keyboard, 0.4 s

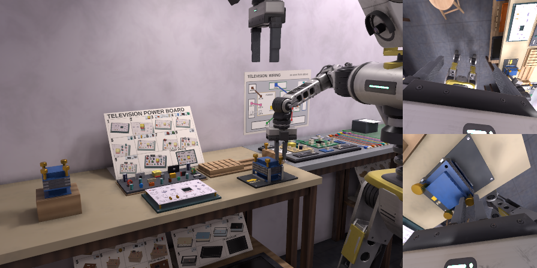R 310 388 1300, 0 100 0, 100 0 7, 18. L 152 -2 834, 0 100 0, -19 0 98, 110. Base. Camera 489, 0 22 98, 100 2 0

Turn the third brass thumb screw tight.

R> d1 w1 e38 x8
